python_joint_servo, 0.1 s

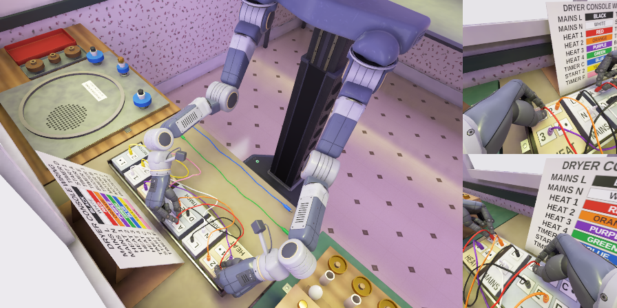R joints -17 53 12 40 28 -58 -3, 670 60 86, -15 57 -81, 97 25 -1, 0, tips 15 37 124, 16 54 126, 6 44 73, -10 40 65, -21 39 58. L joints 18 53 8 39 38 -74 -22, 673 259 86, -7 -56 -83, -99 10 2, 0, tips 15 -38 125, 18 -54 126, 6 -43 71, -10 -41 63, -21 -39 56. Torso joints 574. Base. Camera 883 437 920, -47 -41 -78, -71 70 7
right.servo_j([-0.292, 0.917, 0.213, 0.703, 0.493, -1.019, -0.058])
right.gripper.move(0.000)
right.move_thumb(0.015, 0.037, 0.124)
right.move_index(0.016, 0.054, 0.126)
right.move_middle(0.006, 0.044, 0.073)
right.move_ring(-0.010, 0.040, 0.065)
right.move_little(-0.021, 0.039, 0.058)
left.servo_j([0.316, 0.933, 0.134, 0.687, 0.671, -1.296, -0.383])
left.gripper.move(0.000)
left.move_thumb(0.015, -0.038, 0.125)
left.move_index(0.018, -0.054, 0.126)
left.move_middle(0.006, -0.043, 0.071)
left.move_ring(-0.010, -0.041, 0.063)
left.move_little(-0.021, -0.039, 0.056)
torso.move(0.574)
base.move(0.000, 0.000, 0.000)

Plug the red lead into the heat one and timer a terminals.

right.servo_j([-0.292, 0.918, 0.214, 0.700, 0.492, -1.017, -0.059])
right.move_thumb(0.016, 0.048, 0.121)
right.move_index(0.018, 0.041, 0.121)
right.move_middle(0.006, 0.044, 0.070)
right.move_ring(-0.010, 0.040, 0.062)
right.move_little(-0.020, 0.039, 0.056)
left.servo_j([0.316, 0.934, 0.134, 0.684, 0.670, -1.295, -0.384])
left.move_thumb(0.016, -0.053, 0.120)
left.move_index(0.019, -0.040, 0.121)
left.move_middle(0.006, -0.044, 0.069)
left.move_ring(-0.010, -0.041, 0.061)
left.move_little(-0.021, -0.041, 0.055)
base.move(0.000, 0.000, 0.001)
